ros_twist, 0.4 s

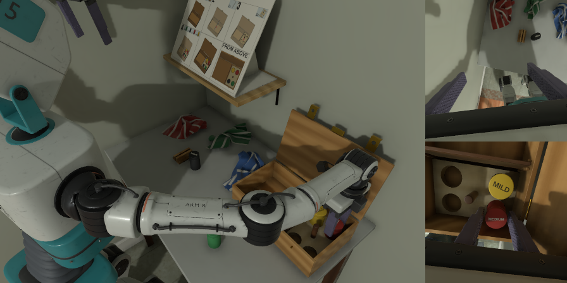R 480 -632 67, 0 0 -100, 94 -34 0, 50. L 404 180 528, 17 0 -99, 0 -100 0, 128. Base. Camera -99 -637 818, 61 46 -64, 57 -82 -5

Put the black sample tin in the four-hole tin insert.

right_twist: {linear: {x: -0.004, y: 0.012, z: 0.092}, angular: {x: 0.00, y: 0.00, z: 0.00}}
right_gripper: {position: 0.050}
left_twist: {linear: {x: 0.000, y: 0.000, z: 0.000}, angular: {x: 0.00, y: 0.00, z: 0.00}}
left_gripper: {position: 0.128}
cmd_vel: {linear: {x: 0.000, y: 0.000}, angular: {z: 0.000}}
